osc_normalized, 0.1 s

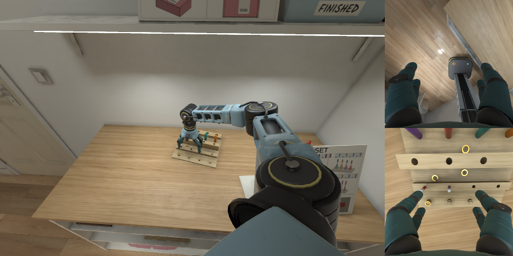R 497 -440 72, 0 0 -100, -89 -46 0, 95, tips 19 -55 131, 19 56 131, -19 57 132, -19 -56 132. L 509 213 386, 0 0 -100, 0 -100 0, 112, tips 19 66 131, 19 -66 131, -19 -66 131, -19 66 131. Base. Head -46 41. Camera 113 -61 679, 52 -54 -66, -72 -70 0

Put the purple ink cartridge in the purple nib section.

[0.000, 0.000, 0.000, 0.000, 0.000, 0.000, -0.38, 0.000, 0.039, -0.001, 0.000, -0.028, 0.000, 0.000, -0.027, 0.000, 0.000, 0.028, 0.000, 0.000, 0.000, 0.000, 0.000, 0.000, 0.000, -1.00, 0.000, 0.000, 0.000, 0.000, 0.000, 0.000, 0.000, 0.000, 0.000, 0.000, 0.000, 0.000, 0.000, 0.000, 0.000, 0.000, 0.000]
